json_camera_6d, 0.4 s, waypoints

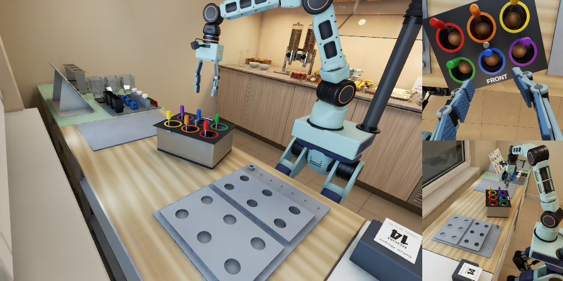R -24 -216 916, -12 92 37, -86 -28 42, 69. Base. Camera 491, 7 -89 -45
{"arm": {"position": [-0.024, -0.216, 0.916], "rotation": [-0.489, 0.271, -0.829, -0.863, -0.285, 0.417], "gripper": 0.069}, "base": [0.000, 0.000, 0.000]}

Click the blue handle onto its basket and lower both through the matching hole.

{"arm": {"position": [-0.012, -0.243, 0.928], "rotation": [-0.477, 0.367, -0.799, -0.876, -0.273, 0.398], "gripper": 0.138}, "base": [0.000, 0.000, 0.000]}
